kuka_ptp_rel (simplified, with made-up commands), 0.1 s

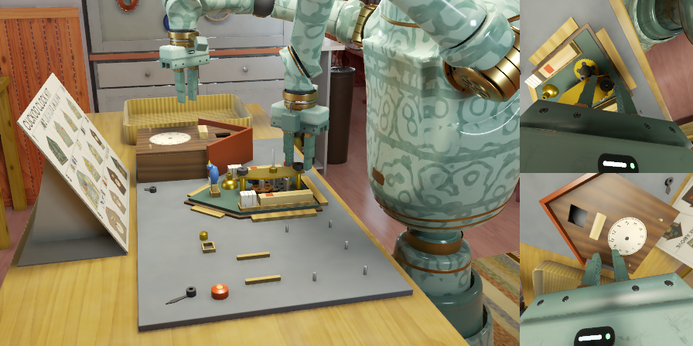R joints 115 43 -102 89 -113 108 -114, 540 -250 175, 0 0 -100, 83 56 0, 21. L joints 141 -5 -131 119 132 -44 147, 336 1 82, 0 -1 -100, -68 73 -1, 34. Torso joints 295. Base. Camera 641 1027 475, -20 -91 -36, -98 21 -1

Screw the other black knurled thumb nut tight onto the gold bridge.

L: GRIP(29.8)
